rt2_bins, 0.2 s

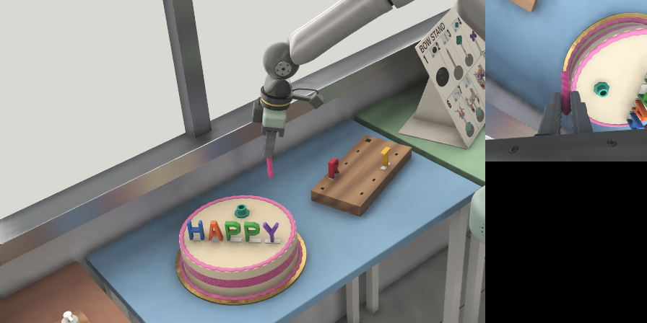R 489 440 974, 13 16 -98, -78 63 0, 11. Camera -624 1233 1882, 69 -45 -56, -60 -80 -10

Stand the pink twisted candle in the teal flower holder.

0 122 164 131 128 128 128 235
